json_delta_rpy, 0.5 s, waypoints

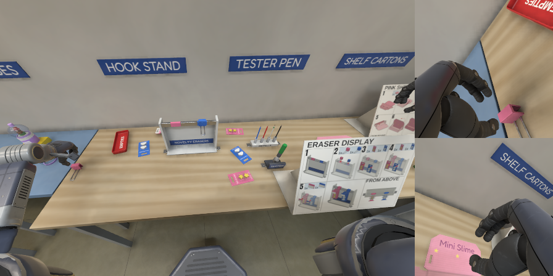R 452 -681 353, 18 -5 -98, 94 -28 19, 27, tips 16 26 124, 23 67 126, 7 67 125, -10 40 66, -21 39 59. L 540 588 78, 7 35 -94, -99 -7 -10, 32, tips 15 -23 125, 24 -70 126, 7 -70 126, -10 -41 66, -21 -39 60. Base. Camera 114 -7 595, 70 -6 -71, -8 -100 0

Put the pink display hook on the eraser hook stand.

{"right": {"position": {"x": -0.1, "y": -0.1, "z": -0.1}, "grip": 0.27, "thumb": {"thumb_x": 0.0, "thumb_y": -0.7, "thumb_z": -0.3}, "index": {"index_x": 0.0, "index_y": -0.1, "index_z": 0.0}, "middle": {"middle_x": 0.1, "middle_y": 0.1, "middle_z": 0.0}, "ring": {"ring_x": 0.0, "ring_y": 0.0, "ring_z": -0.2}, "little": {"little_x": -0.6, "little_y": -0.1, "little_z": 0.0}}, "left": {"position": {"x": -1.5, "y": 5.5, "z": -41.3}, "rotation": {"roll": 0.0, "pitch": 0.0, "yaw": -0.4}, "thumb": {"thumb_x": 0.2, "thumb_y": 0.1, "thumb_z": 0.0}, "index": {"index_x": 0.0, "index_y": -0.1, "index_z": 0.0}, "middle": {"middle_x": 0.0, "middle_y": -0.1, "middle_z": 0.0}, "ring": {"ring_x": 0.0, "ring_y": 0.1, "ring_z": -0.7}, "little": {"little_x": 0.2, "little_y": 0.1, "little_z": 0.0}}}
